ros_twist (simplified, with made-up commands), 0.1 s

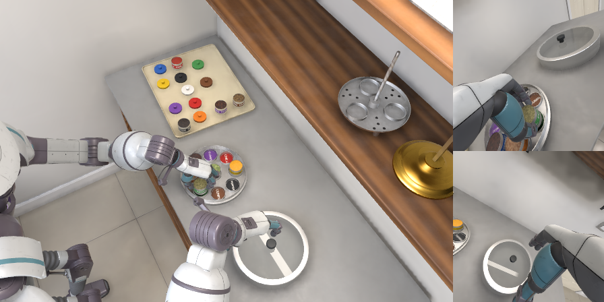R 707 -294 271, 0 0 -100, 100 0 0, 119, tips 21 -14 152, 30 130 154, 6 130 155. L 668 29 66, 0 0 -100, -95 30 0, 43, tips 22 -26 153, 29 -89 154, 5 -91 154. Base. Camera 490 -639 1353, 21 50 -84, 92 -40 0

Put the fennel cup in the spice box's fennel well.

right_twist: {linear: {x: 0.000, y: 0.000, z: 0.000}, angular: {x: 0.00, y: 0.00, z: 0.00}}
right_gripper: {position: 0.119}
right_thumb: {thumb_x: 0.000, thumb_y: 0.000, thumb_z: 0.000}
right_index: {index_x: 0.000, index_y: 0.000, index_z: 0.000}
right_middle: {middle_x: 0.000, middle_y: 0.000, middle_z: 0.000}
left_twist: {linear: {x: 0.002, y: 0.004, z: -0.046}, angular: {x: 0.00, y: 0.00, z: 0.00}}
left_gripper: {position: 0.029}
left_thumb: {thumb_x: 0.000, thumb_y: 0.000, thumb_z: 0.000}
left_index: {index_x: 0.000, index_y: 0.000, index_z: 0.000}
left_middle: {middle_x: 0.000, middle_y: 0.000, middle_z: 0.000}
cmd_vel: {linear: {x: 0.000, y: 0.000}, angular: {z: 0.00}}
